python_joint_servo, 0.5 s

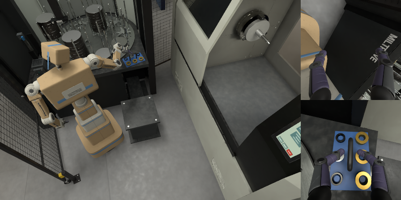R joints 1 43 25 76 11 -84 151, 249 -793 886, -12 -66 -74, -99 17 0, 32, tips 0 -25 146, 0 24 146. L joints -32 8 -16 56 9 31 -142, 147 267 589, 79 -12 -60, 59 40 70, 126, tips 0 75 146, 0 -74 147. Torso joints 534. Base. Camera -1381 -19 2433, 50 -29 -82, -58 -82 -6
right.servo_j([0.024, 0.759, 0.429, 1.334, 0.194, -1.457, 2.642])
right.gripper.move(0.032)
right.move_thumb(0.000, -0.025, 0.146)
right.move_index(0.000, 0.024, 0.146)
left.servo_j([-0.559, 0.145, -0.271, 0.973, 0.160, 0.533, -2.484])
left.gripper.move(0.126)
left.move_thumb(0.000, 0.075, 0.146)
left.move_index(0.000, -0.074, 0.147)
torso.move(0.534)
base.move(0.000, 0.000, 0.000)

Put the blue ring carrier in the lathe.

right.servo_j([0.023, 0.759, 0.427, 1.333, 0.194, -1.453, 2.643])
right.gripper.move(0.022)
right.move_thumb(0.000, -0.018, 0.146)
right.move_index(0.000, 0.019, 0.146)
